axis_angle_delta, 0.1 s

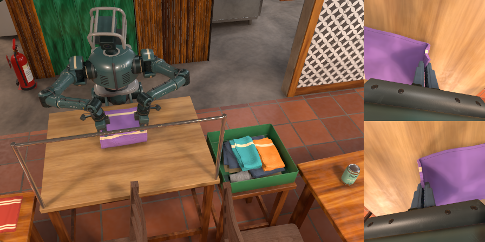R 499 -88 913, 0 14 -99, -100 1 0, 3. L 498 107 914, -2 -12 -99, 100 0 -2, 5. Base. Camera 1833 23 2242, -70 16 -69, 21 98 1

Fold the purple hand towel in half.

right position: 0.0 0.0 -0.1; rotation: -0.40 -0.70 0.59 0.1; gripper: 0.0
left position: 0.0 0.0 0.0; rotation: 0.60 -0.53 -0.59 0.2; gripper: 0.0
base: 0.0 0.0 0.0
